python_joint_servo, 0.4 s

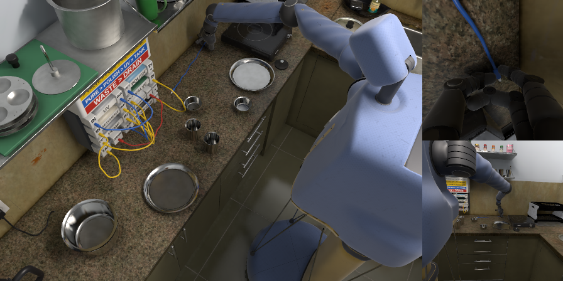R joints 75 38 -99 45 -52 -18 118, 1034 -631 18, 32 -33 -89, 86 -29 42, 0, tips 0 -4 167, 15 20 180, -15 -25 119. Torso joints 862. Base. Camera 107 768 1502, 30 -47 -83, -84 -54 0
arm.servo_j([1.310, 0.658, -1.732, 0.781, -0.911, -0.318, 2.064])
arm.gripper.move(0.000)
arm.move_thumb(0.000, -0.004, 0.167)
arm.move_index(0.015, 0.020, 0.180)
arm.move_middle(-0.015, -0.025, 0.119)
torso.move(0.862)
base.move(0.000, 0.000, 0.000)

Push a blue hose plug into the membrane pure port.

arm.servo_j([1.309, 0.655, -1.734, 0.775, -0.914, -0.317, 2.064])
arm.move_thumb(0.000, -0.011, 0.164)
arm.move_index(0.015, 0.033, 0.177)
arm.move_middle(-0.015, -0.026, 0.119)
